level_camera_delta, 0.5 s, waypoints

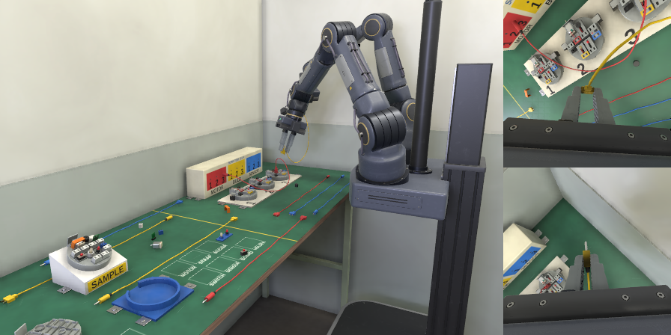R 225 202 1828, -15 89 43, 94 0 33, 10. L 125 311 1537, -30 95 -12, 89 32 33, 18. Base. Camera 483, 0 24 97, 100 1 0

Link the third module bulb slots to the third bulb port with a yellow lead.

R433450510500441500490 L516513598561454518483
